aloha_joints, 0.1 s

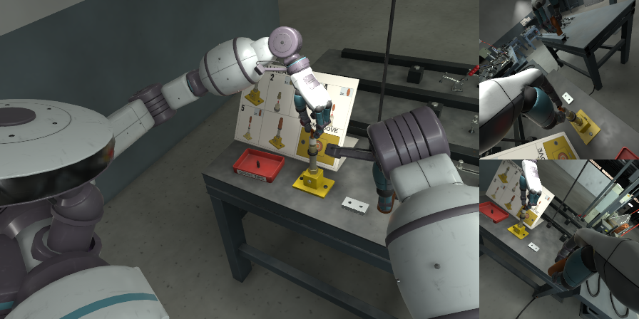R joints 118 65 -60 124 -100 79 -148, 664 -224 300, 0 0 -100, 90 44 0, 20, tips 22 38 153, 30 81 155, 6 75 155. L joints 112 39 -59 88 102 -84 -42, 793 111 221, 0 0 -100, -2 100 0, 4, tips 21 -41 153, 24 -75 154, 9 -55 82. Torso joints 271. Camera 199 -498 849, 38 67 -64, 80 -59 -14
[1.948, 0.674, -1.024, 1.529, 1.783, -1.462, -0.730, 0.03, 0.021, -0.041, 0.153, 0.024, -0.075, 0.154, 0.009, -0.055, 0.082, 2.058, 1.131, -1.040, 2.165, -1.750, 1.386, -2.582, 0.16, 0.022, 0.038, 0.153, 0.030, 0.081, 0.155, 0.006, 0.075, 0.155, 0.271]

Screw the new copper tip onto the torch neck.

[1.937, 0.749, -1.042, 1.687, 1.582, -1.307, -0.289, 0.04, 0.021, -0.040, 0.153, 0.023, -0.076, 0.154, 0.009, -0.054, 0.089, 2.059, 1.132, -1.039, 2.165, -1.749, 1.387, -2.582, 0.03, 0.024, 0.050, 0.150, 0.029, 0.071, 0.152, 0.006, 0.073, 0.154, 0.271]
